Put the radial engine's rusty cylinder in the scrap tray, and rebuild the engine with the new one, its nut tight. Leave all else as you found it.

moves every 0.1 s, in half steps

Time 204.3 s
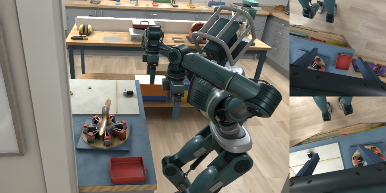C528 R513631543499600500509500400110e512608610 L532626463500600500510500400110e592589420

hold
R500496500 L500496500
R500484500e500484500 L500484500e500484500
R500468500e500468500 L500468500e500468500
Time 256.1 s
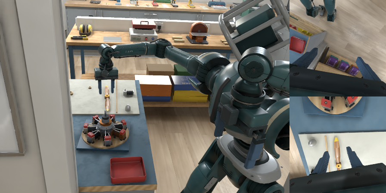C528 R460656545500600501405500469050e527605578 L558599375500600500535500406110e627562348

R512464384500478500500
R510464386500478500500
R510464386498478499500
R510466385498480499500
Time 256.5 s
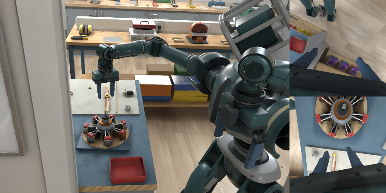C528 R462648520499600501411500454050e518600569 L558599375499600500535500406110e627562348

R510474386500482500500
R510484393500486500500
R508506422498490501500e471490457
R505522455498492501500
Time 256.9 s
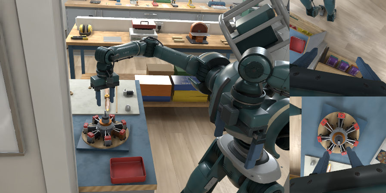C528 R465645498499600501417500444050e509597558 L558599374499600500535500406110e627562348

R503520480
hold
hold
hold
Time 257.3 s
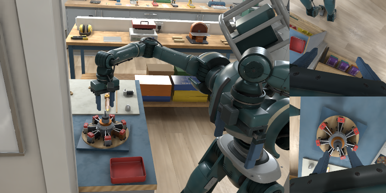C528 R465647496499600500418500443050e509598556 L558599375499600500535500406110e627562348

R499520502
R498542501
R500554500499500498500
R500556500
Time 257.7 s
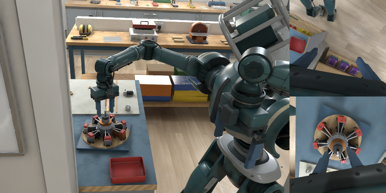C528 R465656496500600500418500443050e508601556 L558599375499600500535500406110e627562348

R500552500
R500542500
R501524502
hold
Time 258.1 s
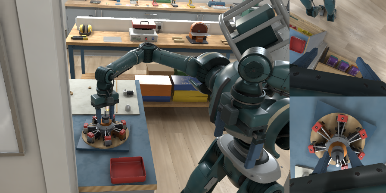C528 R465663496500600500418500443050e508604556 L558599375499600500535500406110e627562348

hold
R500498500500500500460
R500500500500500500460
R500500500500500500460
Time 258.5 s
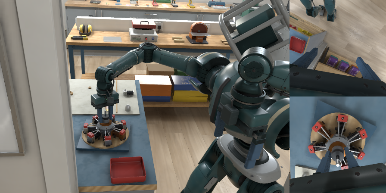C528 R465663496500600500418500443034e508604557 L558599375499600500535500406110e627562348

R500500500500500500462
hold
hold
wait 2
R500474500
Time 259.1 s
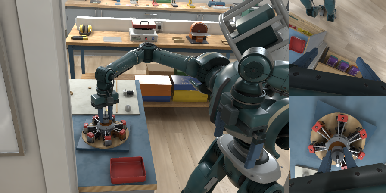C528 R465663496500600500418500443033e508604557 L558599375499600500535500406110e627562348

R500448500
R499430498
R500424500e501468496
R499420498e503466497
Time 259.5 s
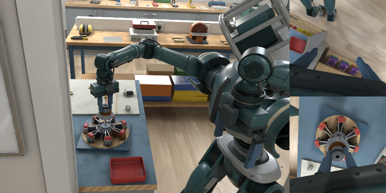C528 R465648496500600500418500443033e509599556 L558599375499600500535500406110e627562348

R497426505e503470497
R485450534500498500500
R471478565500496500500
R461510588500494500500
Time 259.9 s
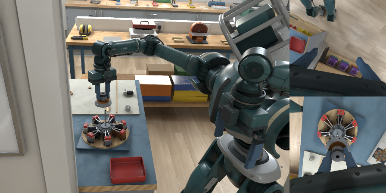C528 R461639505500600500419500441033e510596559 L558599375499600500535500406110e627562348

R458536598500494500500
R458550600501492502500
R459552600501492502500
R458552600500492500500
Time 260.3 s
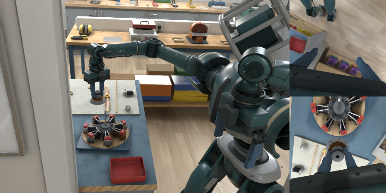C528 R451650527500600499423500436033e515601565 L558599375499600500535500406110e627562348

R458554600502492499500
R459558595502492501500
R463564588501492502500
R471572571501494502500e494518493
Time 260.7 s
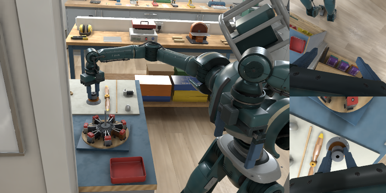C528 R443664547500600500427500432033e515606567 L558599375499600500535500406110e627562348

R479574550501496502500e489518491
R488558524
R495538506
R499520498500500500500
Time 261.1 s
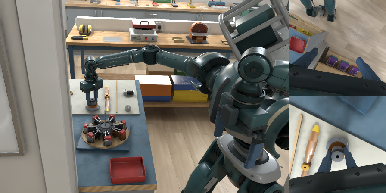C528 R440676552500600500428500431033e514609565 L558599375499600500535500406110e627562348

R502510499
hold
hold
R499502498500500500514
R499500498500500500510
